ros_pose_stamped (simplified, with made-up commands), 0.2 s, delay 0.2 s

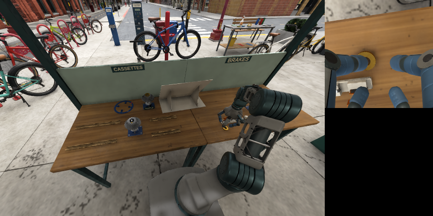R 396 -412 80, 0 1 -100, 81 58 0, 50, tips 0 -35 157, 35 0 157, 0 35 157, -35 0 157. Base. Head -12 45. Camera 20 146 719, 69 -15 -71, -21 -98 0
pose: {position: {x: 0.3962, y: -0.4116, z: 0.0800}, orientation: {x: -0.458, y: -0.889, z: -0.002, w: 0.003}}
gripper: {position: 0.0504}
thumb: {thumb_x: 0.0000, thumb_y: -0.0346, thumb_z: 0.1571}
index: {index_x: 0.0348, index_y: 0.0000, index_z: 0.1572}
middle: {middle_x: 0.0000, middle_y: 0.0348, middle_z: 0.1571}
ring: {ring_x: -0.0351, ring_y: 0.0000, ring_z: 0.1572}
base: {forward: 0.0000, left: 0.0000, turn_left: 0.000}
head: {pan: -0.211, tilt: 0.787}

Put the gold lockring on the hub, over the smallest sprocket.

pose: {position: {x: 0.3916, y: -0.4366, z: 0.0742}, orientation: {x: -0.485, y: -0.875, z: -0.003, w: 0.000}}
gripper: {position: 0.0506}
index: {index_x: 0.0349, index_y: 0.0000, index_z: 0.1572}
middle: {middle_x: 0.0000, middle_y: 0.0349, middle_z: 0.1570}
ring: {ring_x: -0.0356, ring_y: 0.0000, ring_z: 0.1575}
